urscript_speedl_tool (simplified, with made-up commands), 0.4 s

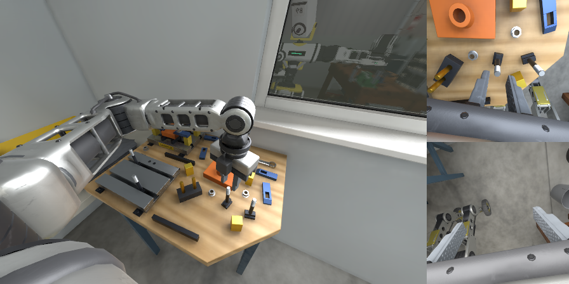R 477 251 -60, 0 100 0, 87 0 -50, 110. L 46 337 249, -1 100 0, 73 1 -68, 28. Base. Camera 456, 0 61 79, 100 0 0

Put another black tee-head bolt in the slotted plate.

right: speedl(in_tool([0.000, 0.000, 0.000, 0.00, 0.00, 0.00]), a=5)
right: rq_move(0)
left: speedl(in_tool([-0.001, -0.001, 0.028, -0.01, -0.02, -0.04]), a=5)
left: rq_move(190)
set_base([0.000, 0.000, 0.000])
